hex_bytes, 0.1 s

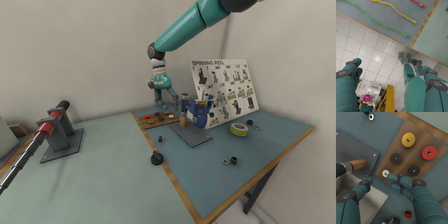R -7 209 488, 17 98 -10, -85 20 49, 35, tips 0 -51 148, 12 -2 139, -12 4 142. L -369 -65 -211, 0 100 1, 62 0 78, 126, tips 0 75 145, 12 -74 147, -12 -74 147. Base. Head -46 26. Camera 272, 0 43 90, 100 0 0

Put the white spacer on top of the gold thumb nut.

80881985D7FC7FE791B9F800800800800800800800800800800800800800800800000800800800800800800800800800800800800800800
